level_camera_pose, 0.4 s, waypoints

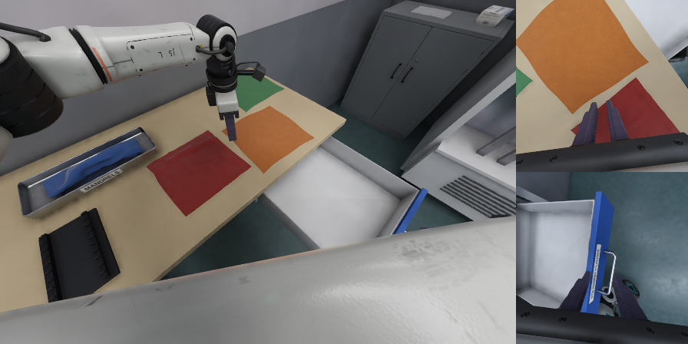R 440 456 96, -28 91 31, 61 42 -67, 50. L -84 388 411, -2 100 7, 21 7 -98, 20. Base. Head -10 56. Camera 1310, 0 83 56, 100 0 0
R610614274472591531561542433050 L479597353498600507521507402020 B500500500 E500500

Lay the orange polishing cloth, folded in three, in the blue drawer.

R605605286478594524564533430050 L479597351498600507524507403050 E500499
